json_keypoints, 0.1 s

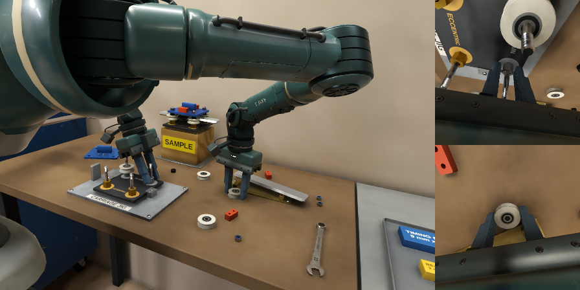R 431 -268 13, 0 0 -100, 26 97 0, 39. L 344 -58 38, -1 -39 -92, 100 -1 -1, 23. Base. Camera -208 -482 365, 87 38 -32, 41 -91 6
{"right": {"points": [431.3, -268.2, 132.9, 423.2, -296.3, 12.8, 438.4, -239.4, 13.0]}, "left": {"points": [345.4, -11.5, 148.3, 365.5, -58.5, 37.7, 322.9, -58.1, 38.0]}, "base": [0.0, 0.0, 0.000]}

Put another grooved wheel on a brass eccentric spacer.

{"right": {"points": [431.2, -268.3, 138.4, 424.5, -291.5, 18.3, 437.1, -244.2, 18.5]}, "left": {"points": [345.4, -11.4, 153.8, 369.0, -58.5, 43.2, 319.4, -58.0, 43.5]}}
